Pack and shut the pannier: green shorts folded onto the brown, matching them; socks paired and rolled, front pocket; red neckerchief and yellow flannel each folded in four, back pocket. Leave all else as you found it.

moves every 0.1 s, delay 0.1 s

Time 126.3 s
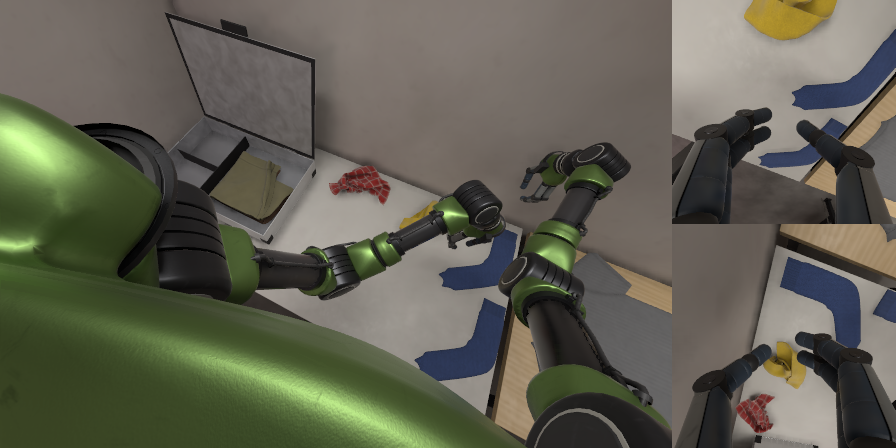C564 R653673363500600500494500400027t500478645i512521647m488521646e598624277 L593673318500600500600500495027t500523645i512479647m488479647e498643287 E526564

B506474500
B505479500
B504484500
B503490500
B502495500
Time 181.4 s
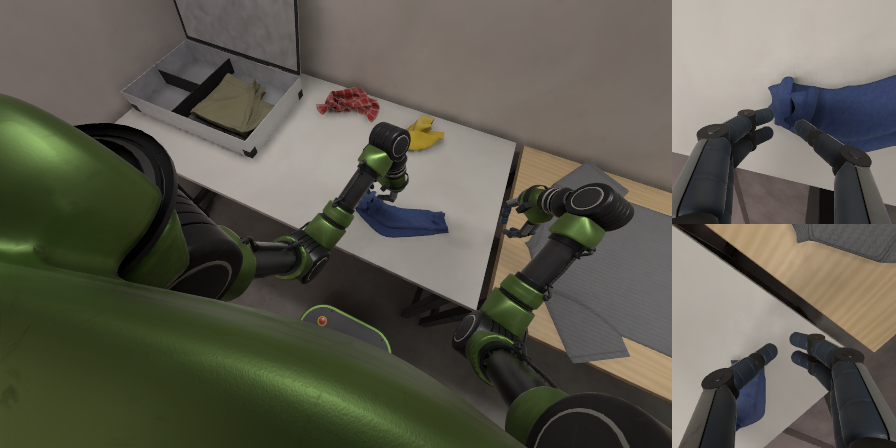C564 R623663328500600500525500403014t500484646i512515647m488515647e580647251 L532673361476595520578531445022t500520646i512481646m488481647e481647298 E526564

hold
R493499501501498500500 L499499499500500499500t500494500i500505500m500505500
R487500504501495500500 L500500499499500498500
R478501507500492500500 L500500499498499497500i500505500m500505500
R471503510500489500500 L500500500497498496500t500497499i500502500
R466505512500487500500 L501500500497498495500t500493497i500505498m500505498
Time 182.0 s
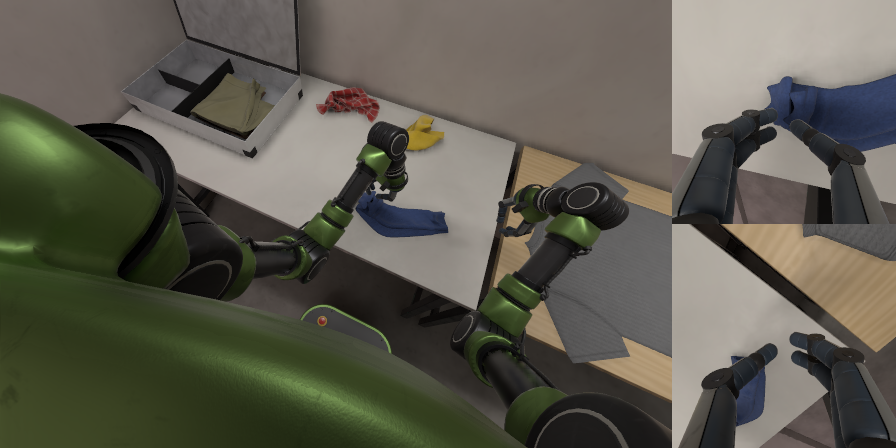C564 R620663329500600500529500404014t500484646i512515647m488515647e579648251 L532673361477596519578529445012t500515646i512485646m488486647e480647298 E526564

R463506513500485500500 L501501500496498494500t500499500i500501500m500501500
R462507513500485500500 L501502499496498494500t500502501
R461509512500485500500 L501503499496498494500
R462510512500485500500 L501503498496498494500
R462511512500485500500 L501503499496497493500
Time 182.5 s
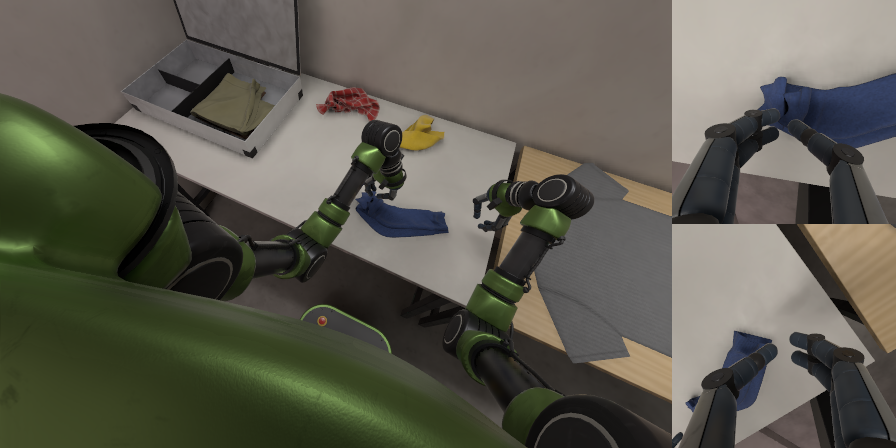C564 R604666335501600500549500413014t500484646i512515647m488515647e573649252 L534674361485598512582519446009t500514645i512487646m488488647e479648299 E526564

R463511512501485501500 L502503499496497494500
R463512512501485501500 L502504499496497494500
R462514511501485501500 L502505498496497495500
R461515511500486500500 L502507499496497495500
R461517511500487500500 L502508498496497495500
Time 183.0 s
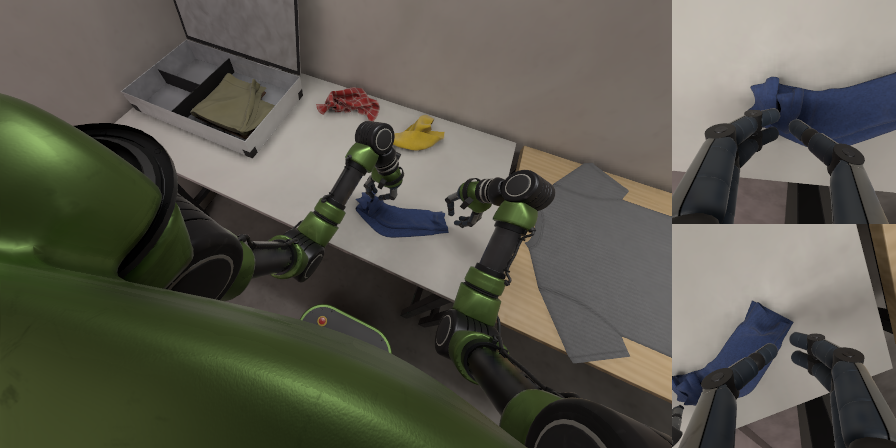C564 R589672340500600500567500425014t500484646i512515647m488515647e569649253 L535676360493600506586509449010t500514646i512487646m488487647e477648299 E526564

R462519511500487500500 L502509499497497496500
R466522509500487500500 L502511498497497496500
R470524508500488500500 L502513498497497496500
R478526505500491500500 L502515498498497497500
R484526502501494501500 L502515498499498498500
